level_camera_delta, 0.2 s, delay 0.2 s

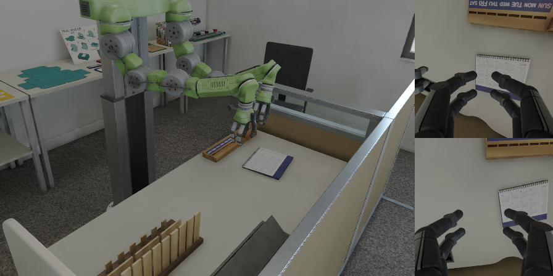R 185 721 1321, 3 100 6, 64 -6 76, 70, tips 18 -43 147, 18 43 147, -18 43 147, -18 -43 147. L 282 722 1495, -15 94 -31, 46 34 82, 24, tips 18 20 147, 18 -20 146, -18 -20 147, -18 20 147. Base. Camera 939, 2 48 88, 100 -4 0

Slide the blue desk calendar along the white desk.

R500500500500500500499t500500500i500500500m500500500r500500500 L500500500500500500501t500500500i500500500m500500500r500500500 B512576492
